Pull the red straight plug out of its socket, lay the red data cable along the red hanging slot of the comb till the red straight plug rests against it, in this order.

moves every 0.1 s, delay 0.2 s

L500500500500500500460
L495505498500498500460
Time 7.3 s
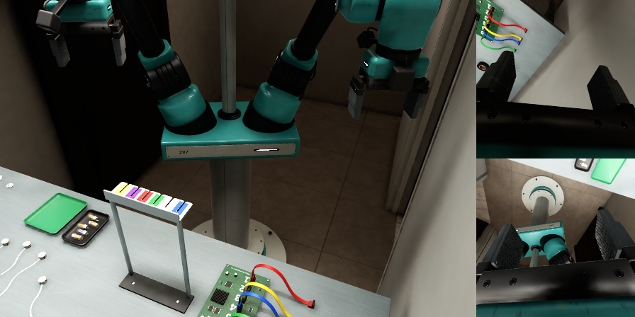C537 R430569419500600500400500496094 L564588401500600500600500505094

L487512496501495501460
L478520493502490501460
L472527491502486502460
L467533490503485502500
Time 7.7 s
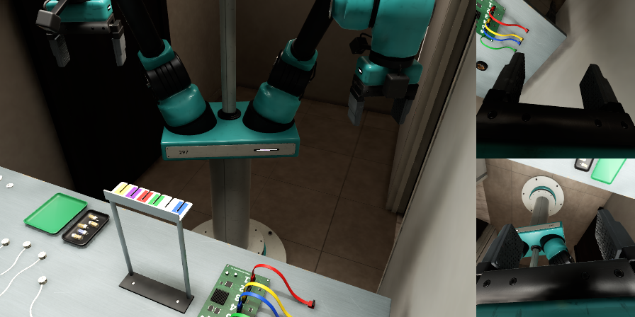C537 R430569419500600500400500496094 L560592400499600501599501511067

L465535489503484502500
L463537488503484502500
L464537489503484502500
L464538489503484502500
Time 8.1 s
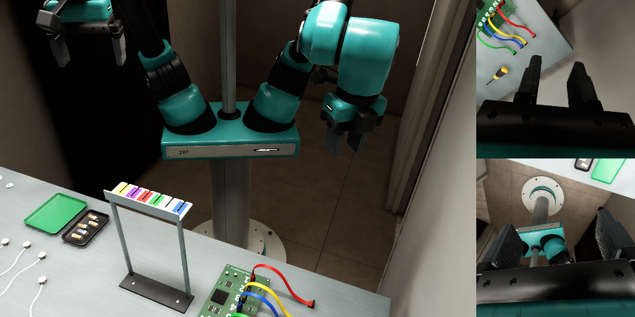C537 R430569419500600500400500496094 L546606396496600505594502534032

L464539489502484503500
L466539489502484503500
L467540489503484502500
L467541489503484502500
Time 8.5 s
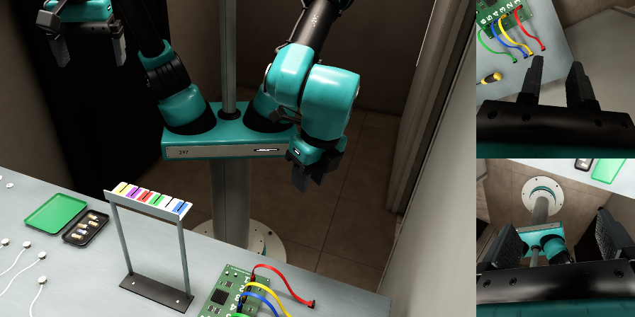C537 R430569419500600500400500496094 L530623391491599508583503556032

L468542490502484502500
L470543491502484502500
L472545491502484503500
L475543492503484503500
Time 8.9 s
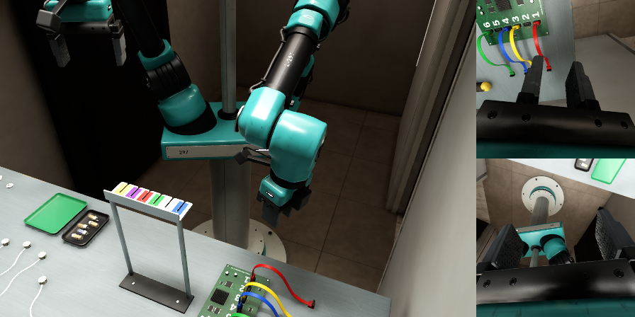C537 R430569419500600500400500496094 L516641386487599509567502574032

L481539493503484502500
L486532495502486502500
L491526497501490502500
L496515499501494501500
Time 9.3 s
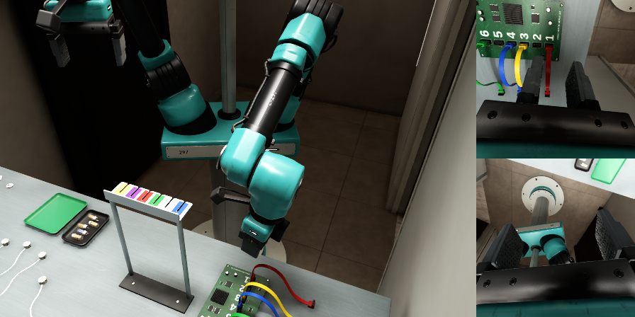C537 R430569419500600500400500496094 L506659383481598510547500588032

hold
L499501500
hold
L500500500500500500493
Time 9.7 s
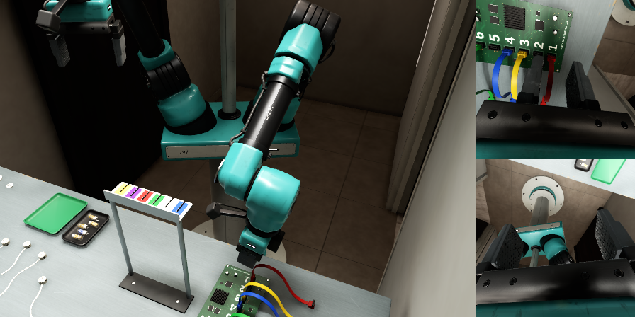C537 R430569419500600500400500496094 L504665382479597509540500592032

L501506499
L502517498
L502525498
L501527498499500500500
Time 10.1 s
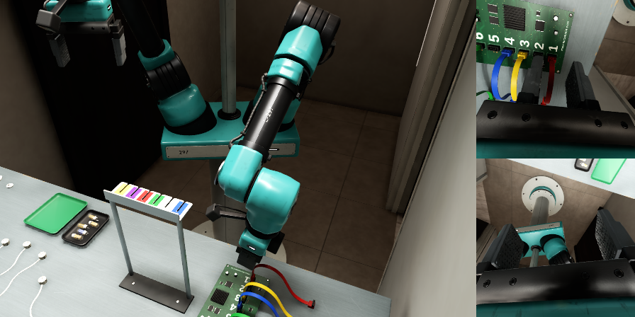C537 R430569419500600500400500496094 L504667382479597509540500592032

L501524499
L500520499
L500515499
L500510500
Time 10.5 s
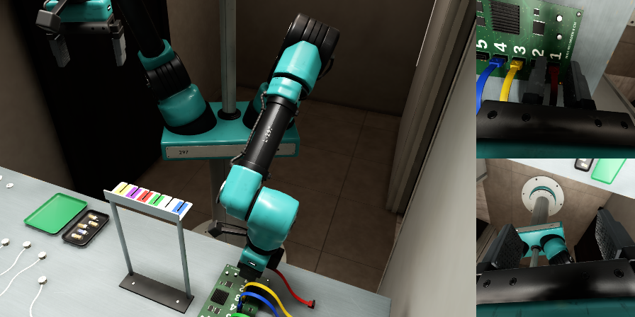C537 R430569419500600500400500496094 L505678382479597509540500592025

L501505500
L500502500
hold
L500500500500500500475
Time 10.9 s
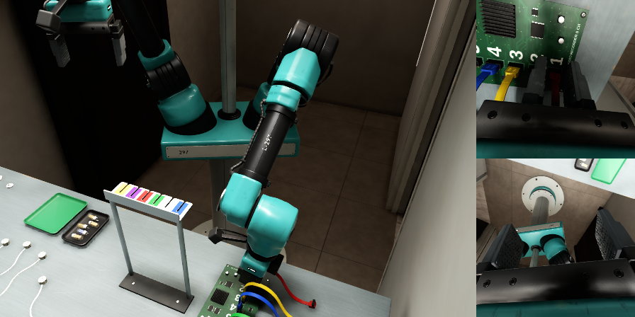C537 R430569419500600500400500496094 L505682382479597509540500592025

hold
L500500500
hold
hold
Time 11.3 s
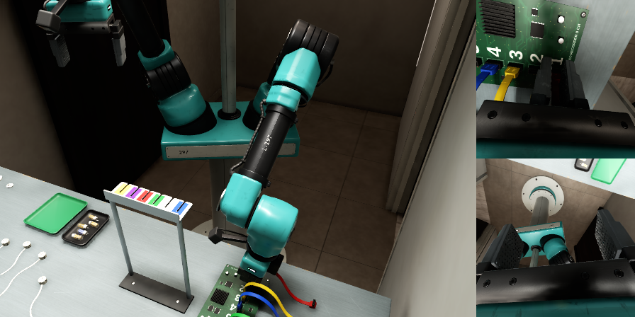C537 R430569419500600500400500496094 L505682382479597509540500592013

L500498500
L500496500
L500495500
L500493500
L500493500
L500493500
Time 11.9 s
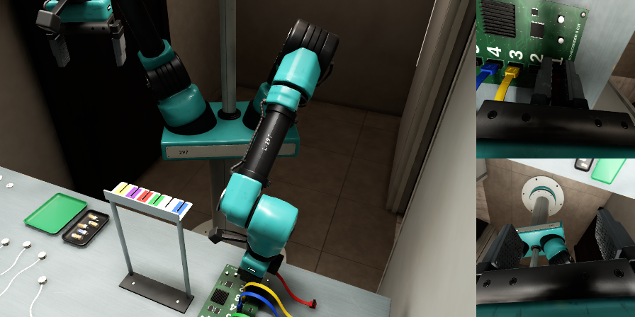C537 R430569419500600500400500496094 L505682382479597509540500592013

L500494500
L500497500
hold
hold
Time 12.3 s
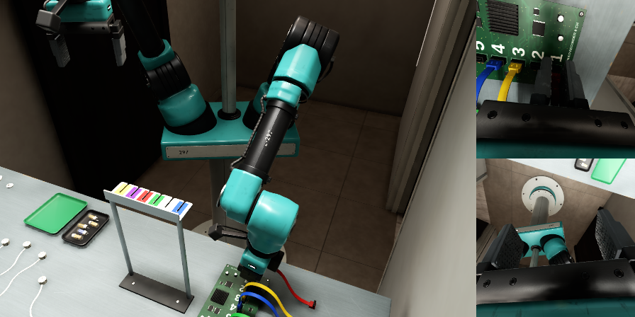C537 R430569419500600500400500496094 L505679381479597509540500592014

hold
hold
R504505499499502493460 L502492500502500505500
R508512498497504485460 L505482500505500512500
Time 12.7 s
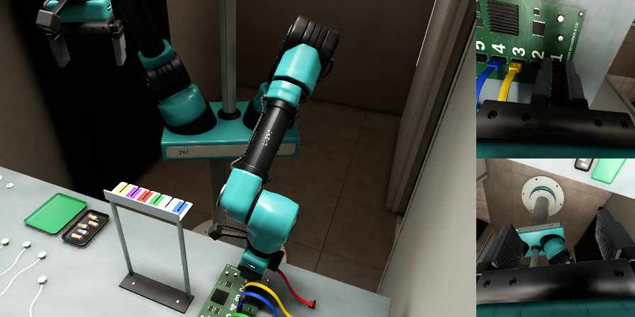C537 R430569419500600500400500496094 L505679381479597509540500592013

R510517497496504482460 L506473500507501516500
R512519496496504481460 L506467500508501518500
R514521495496504481460 L504462501508500518500
R516523495496505481460 L502459503508500519500
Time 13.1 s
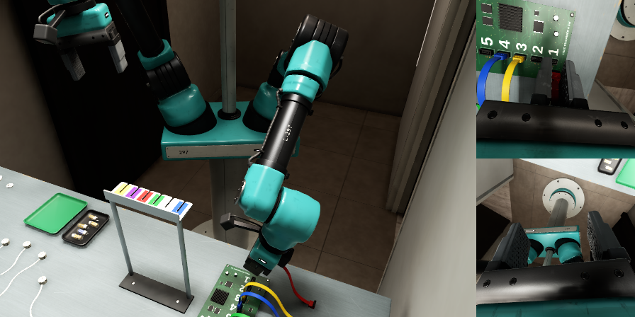C537 R434575418521598496402521500070 L507670382463591516541501591013

R516523494496505481464 L498458505509500519500
R516522493496504481500 L496459505509500518500
R517523493497504481500 L493460507508501519500
R517522494497504481500 L490462508508501519500
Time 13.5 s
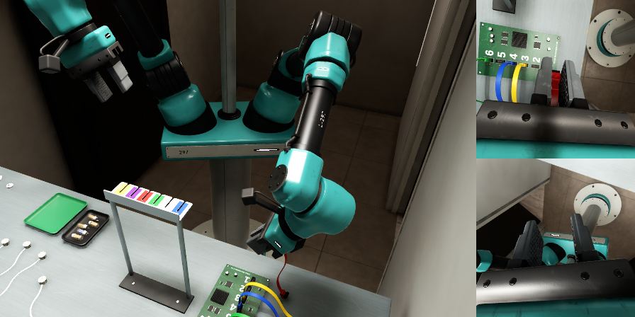C537 R441584415547588488412548505034 L507653383440575526540500592013

R518521493496505481500 L488462509509500519500
R518521492496505481500 L485463511509500519500
R518520492496504481500 L483465511508500519500
R517520492496504481500 L480467512508501519500
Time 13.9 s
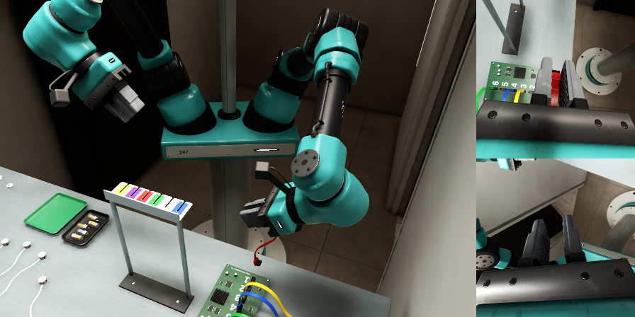C537 R449594412568570480430571507020 L502636387422553534540500592013

R518520493496504481500 L478469513509501519500
R519519492497504481500 L477471513509500518500
R519519492497504481500 L475473513508500518500
R518518492496504481500 L474475514508500519500
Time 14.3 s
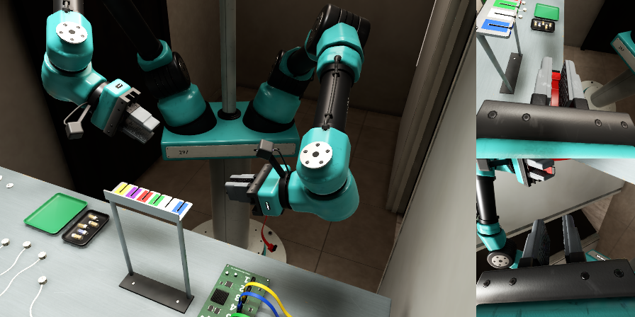C537 R457602409584547472453588506020 L493622392411525539540500592013

R517515493496504481500 L475479513509500519500
R515513493496504481500 L478483511508500518500
R512509494496504481500 L483488508507501516500
R509506496497504483500 L487492506507501514500
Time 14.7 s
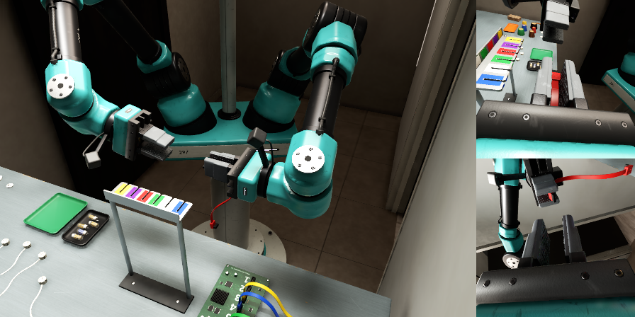C537 R465609405591520465480598504020 L482612397408496540540500592013

R504503498498502489500 L493497503504500509500
L498499501
hold
hold
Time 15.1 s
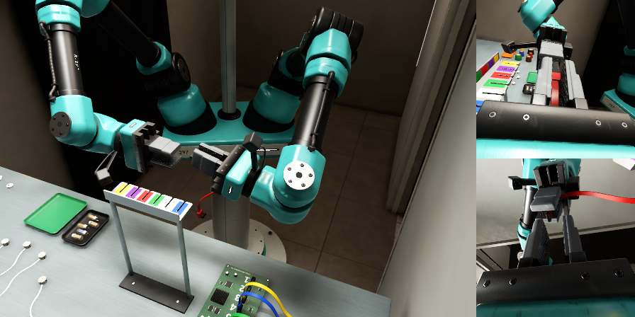C537 R468612404592500460500600500020 L478609400411478539540501592013

hold
hold
hold
hold
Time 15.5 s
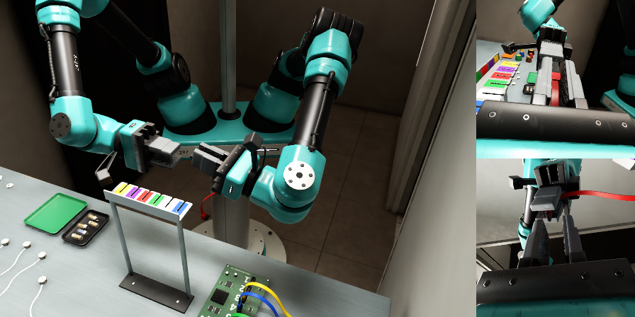C537 R468612404592500460500600500020 L478609400411478539540501592013

hold
hold
hold
hold
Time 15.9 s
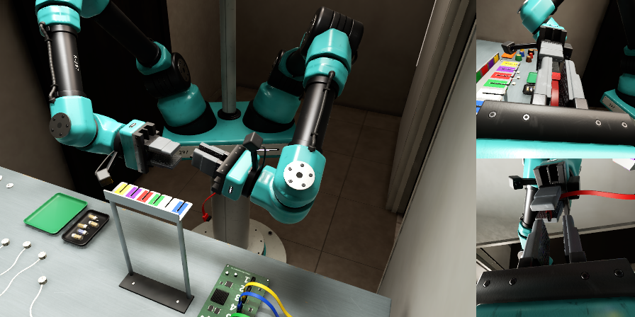C537 R468612404592500460500600500020 L478609400411478539540501592013

hold
hold
hold
hold
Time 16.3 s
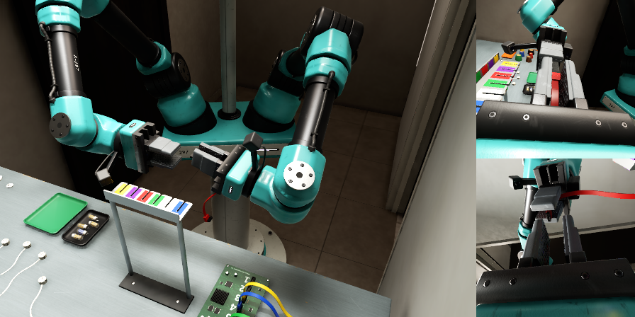C537 R468612404592500460500600500020 L478609400411478539540501592013

R508496498500501500497
R516493496
R519493495
R516496495
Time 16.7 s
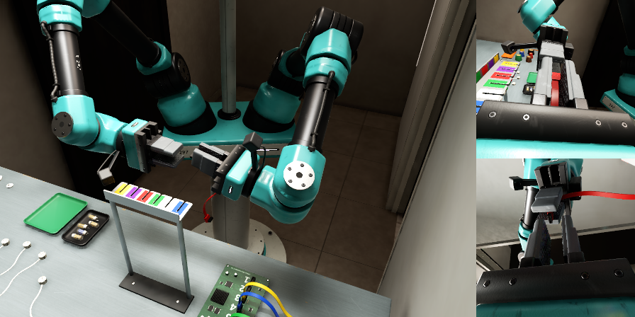C537 R470610403591500460500600500017 L478609400411478539540501592013

R512499496
R508500497
hold
hold
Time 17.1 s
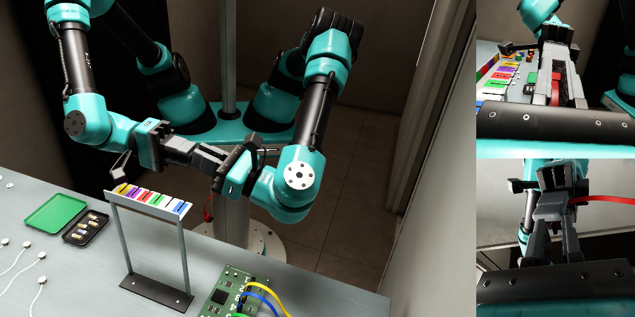C537 R476609401591500460500600500017 L478609400411478539540501592013

R500499500500500500483
hold
R500500500
hold
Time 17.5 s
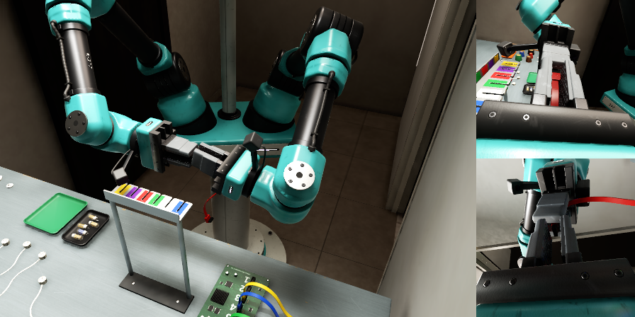C537 R477609401591500460500600500010 L478609400411478539540501592013

hold
hold
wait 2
L500500500500500500513
hold
